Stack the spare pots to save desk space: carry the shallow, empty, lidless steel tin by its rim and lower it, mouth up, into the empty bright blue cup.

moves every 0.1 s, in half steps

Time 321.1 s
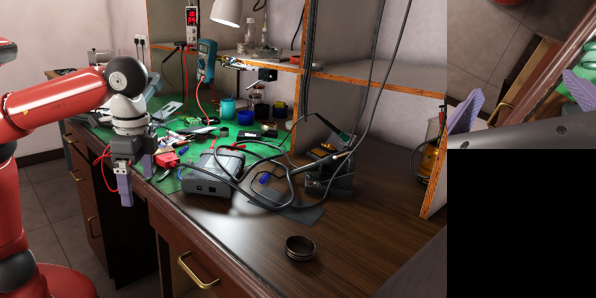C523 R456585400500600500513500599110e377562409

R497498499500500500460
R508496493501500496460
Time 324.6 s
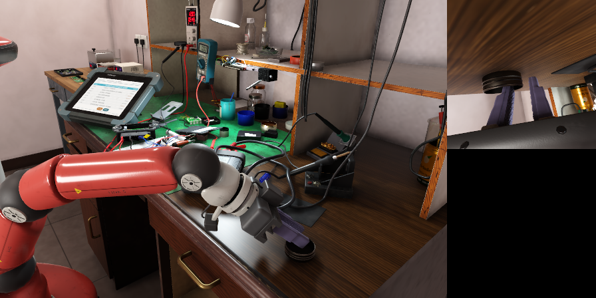C523 R536592369579562504496500600021e407579385

hold
R498498501
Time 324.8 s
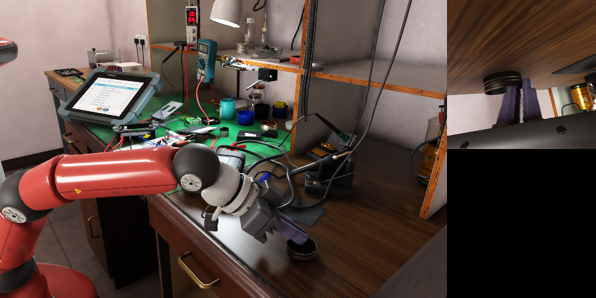C523 R536592369579562504496500600006e407579385

hold
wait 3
R496496501
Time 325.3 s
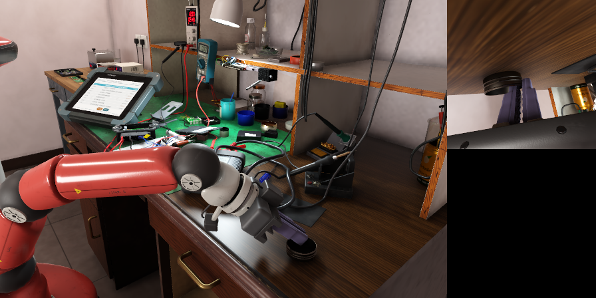C523 R536592369579562504496500600005e407579385

hold
hold
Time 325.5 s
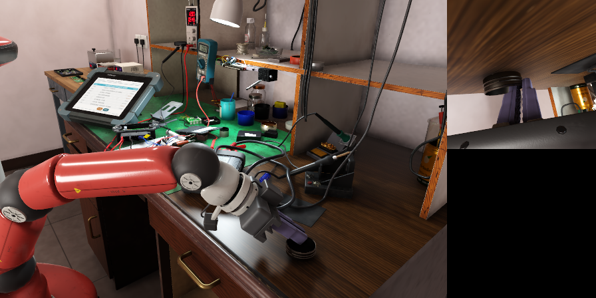C523 R535591369579562504496500600005e407579385

hold
hold
R498488501e501492497
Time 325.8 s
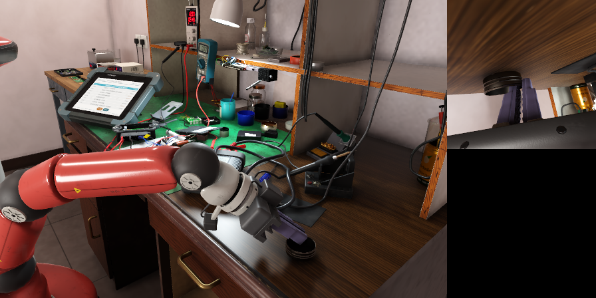C523 R535591369579562504496500600005e407579385

R498474501e501478497
R497458499e504464499
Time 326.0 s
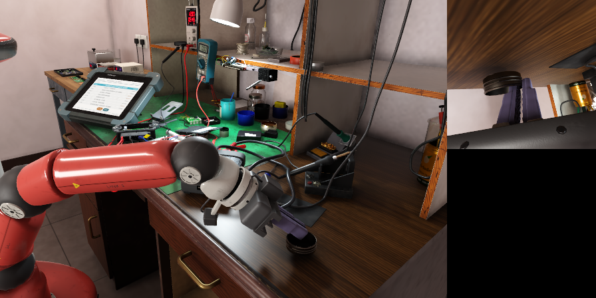C523 R535588369579562504496500600005e407577385

R497448499e507460502
R498446501e507460502
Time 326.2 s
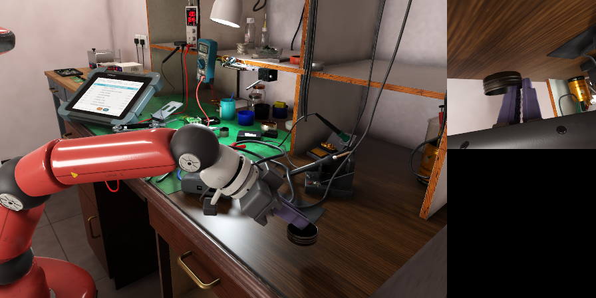C523 R535582369579562504495500600005e407572385

R498452501e504462501
R500456500e504462499
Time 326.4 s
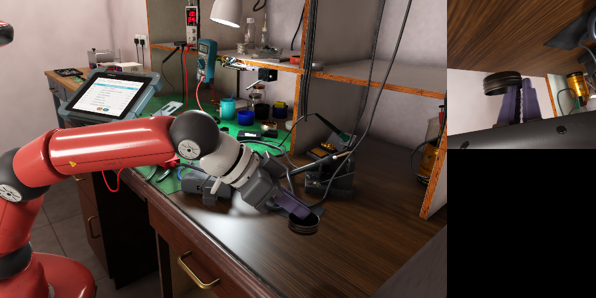C523 R535577369579562504495500600005e408568385

R499456498e504460499
R497456499e502458499
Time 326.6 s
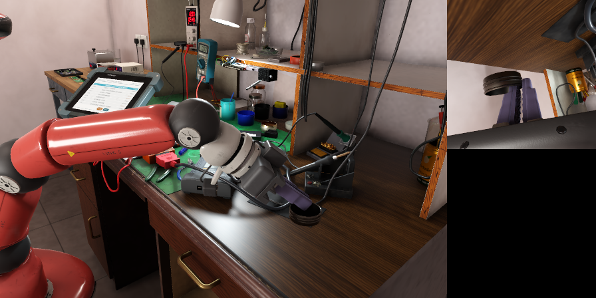C523 R536574369579562504495500600005e408563385

R497458499e502458499
R498462501e499458498
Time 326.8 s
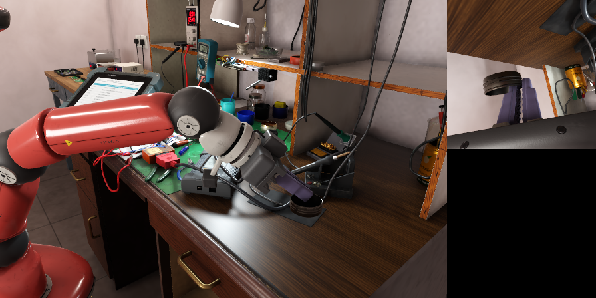C523 R535569369579562504495500600005e408559385

R498474501e497462499
hold
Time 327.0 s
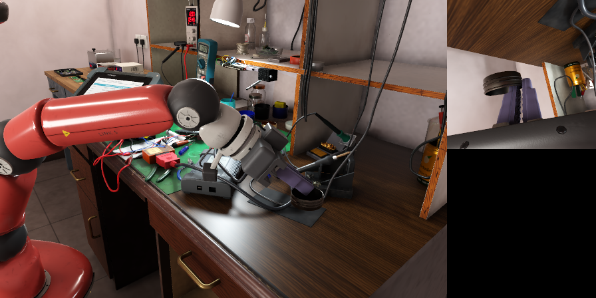C523 R536567369579562504496500600005e407554385

R498496501
hold
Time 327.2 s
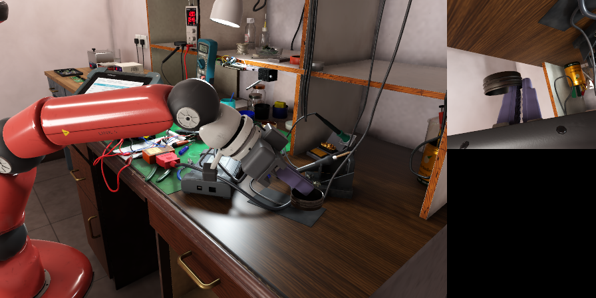C523 R535567369579562504496500600005e407554385

hold
hold
R491498516500496500500
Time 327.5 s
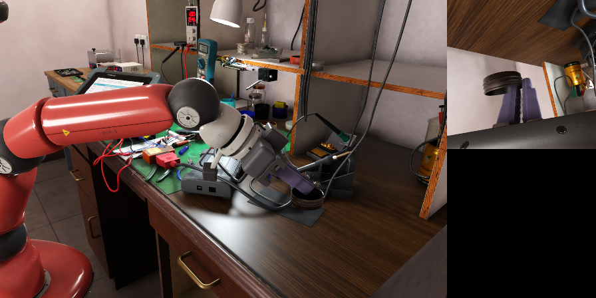C523 R536566369579562504496500600005e407554385

R485498537500490500500
R474496561499486498500
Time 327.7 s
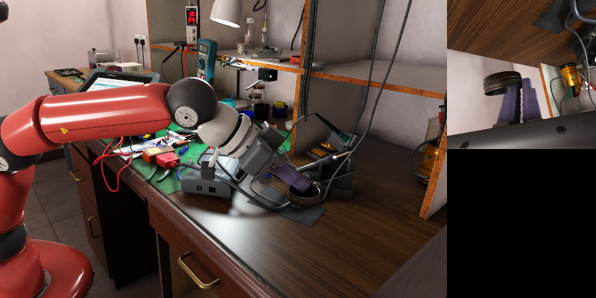C523 R534566373579562506492500600005e405552386

R468496582499482498500
R461496597500478500500
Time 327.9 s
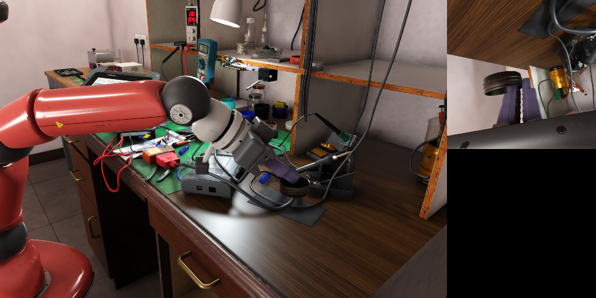C523 R532566378579561509488500599005e400549388

R459498604500476500500
R458498607500476500500
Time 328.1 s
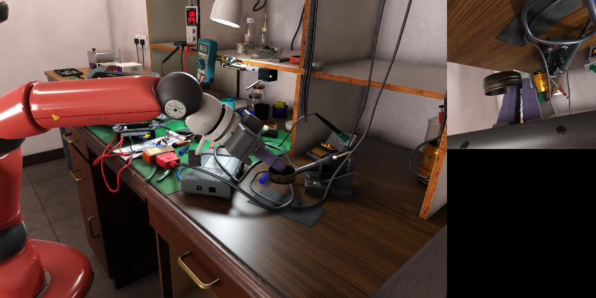C523 R528566389578561516480500598005e396546390

R458496607500476500500
R458496607502476499500
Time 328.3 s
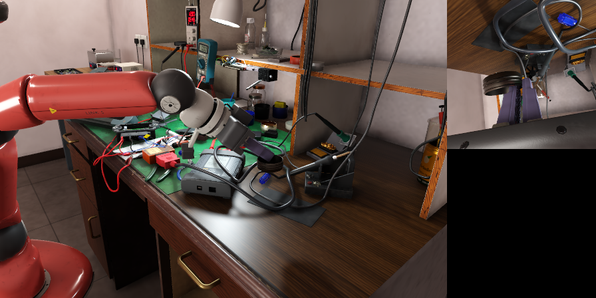C523 R523566404576561524469501595005e392543393

R458498607502476499500
R458498607500474500500
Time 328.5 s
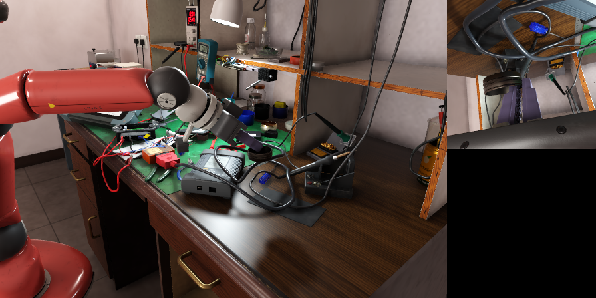C523 R518566415574560531461500592005e388542396

R458498607500474500500
R457498605500476500500
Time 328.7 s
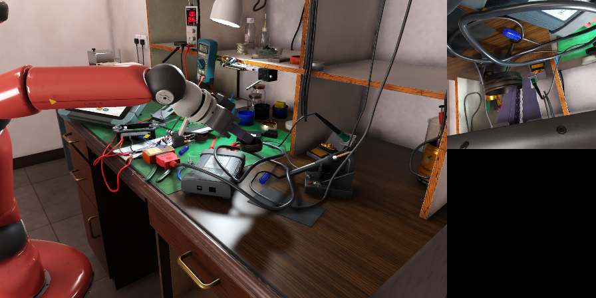C523 R514566427570560538452500588005e386540398

R455496606502476499500e485492513
R455496606502476499500
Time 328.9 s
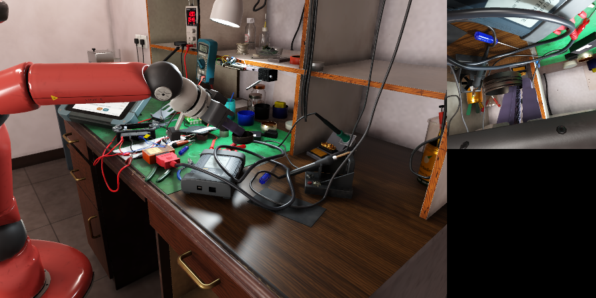C523 R511566435568560542447501585005e384539400

R456496603500476500500
R455498606500476500500
